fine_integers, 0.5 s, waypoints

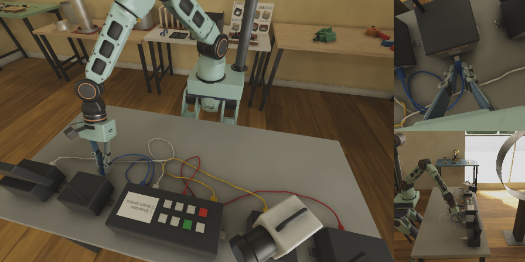R 572 -290 851, 37 1 -93, 0 -100 -1, 14. Base. Camera 841 112 1398, -68 -15 -72, -22 98 0
57235,-29010,85071,-30791,51,-5904,1376,0,0,0

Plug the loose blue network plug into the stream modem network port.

59919,-28996,85061,-30792,37,-5902,0,-18,2,-2
